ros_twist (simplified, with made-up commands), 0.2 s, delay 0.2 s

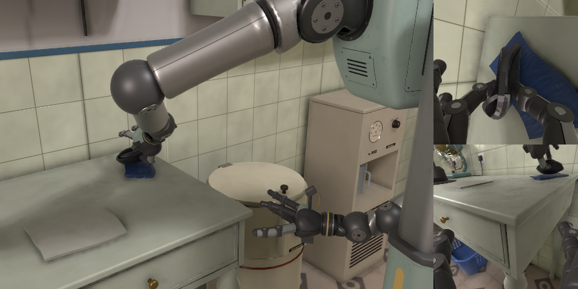R 225 237 840, 56 83 -1, 83 -56 0, 126, tips 0 -76 144, 23 102 130, 0 74 147, -23 103 129. L 614 466 910, 79 10 -61, -55 -33 -77, 8, tips 0 12 144, 23 -78 145, 0 -13 148, -23 -78 145. Camera -634 701 1393, 87 -34 -34, -37 -93 0

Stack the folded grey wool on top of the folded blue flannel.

right_twist: {linear: {x: 0.000, y: 0.000, z: 0.000}, angular: {x: 0.00, y: 0.00, z: 0.00}}
right_gripper: {position: 0.126}
right_thumb: {thumb_x: 0.000, thumb_y: 0.000, thumb_z: 0.000}
right_index: {index_x: 0.000, index_y: 0.000, index_z: 0.000}
right_middle: {middle_x: 0.000, middle_y: 0.000, middle_z: 0.000}
right_ring: {ring_x: 0.000, ring_y: 0.000, ring_z: 0.000}
left_twist: {linear: {x: -0.021, y: -0.009, z: -0.028}, angular: {x: 0.00, y: 0.00, z: 0.00}}
left_gripper: {position: 0.000}
left_thumb: {thumb_x: 0.000, thumb_y: 0.000, thumb_z: 0.000}
left_index: {index_x: 0.000, index_y: 0.000, index_z: 0.000}
left_middle: {middle_x: 0.000, middle_y: 0.000, middle_z: 0.000}
left_ring: {ring_x: 0.000, ring_y: 0.000, ring_z: 0.000}
